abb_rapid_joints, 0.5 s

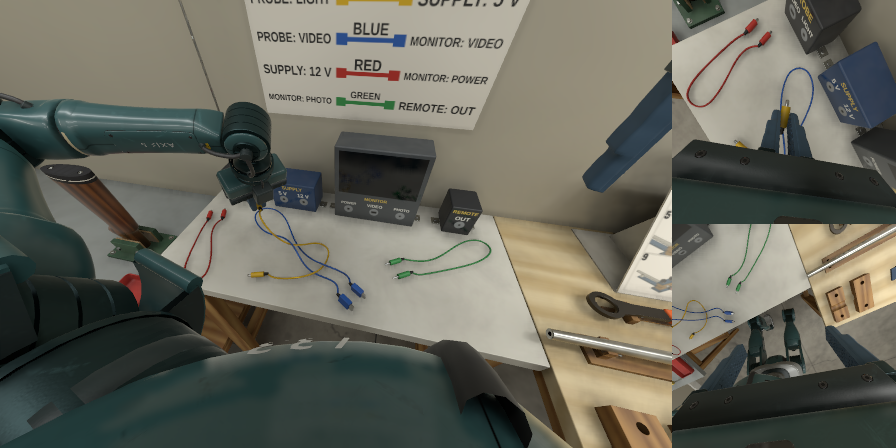R joints 148 38 -107 108 -41 98 -114, 323 -142 1207, 0 0 -100, 0 -100 0, 110. L joints 118 74 -117 133 -106 97 -61, 366 362 975, 19 37 -91, 89 -45 0, 11. Torso joints 372. Base. Head 26 46. Camera 102 36 1301, 62 31 -72, 44 -90 0
T_ROB_R: MoveAbsJ [148.2,38.2,-106.9,107.7,-41.5,97.5,-114.2], vmax, fine, tool0;
T_ROB_R: g_MoveTo 110.0;
T_ROB_L: MoveAbsJ [118.0,74.3,-116.8,132.7,-106.1,97.4,-61.1], vmax, fine, tool0;
T_ROB_L: g_MoveTo 11.0;
Set_torso [371.9];
Set_base [0.0,0.0,0.0];
Set_head [26.3,45.8];

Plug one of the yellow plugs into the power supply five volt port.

T_ROB_L: MoveAbsJ [112.3,82.8,-119.2,130.9,-117.6,78.2,-97.7], vmax, fine, tool0;
T_ROB_L: g_MoveTo 0.0;
Set_base [-0.1,0.0,0.0];
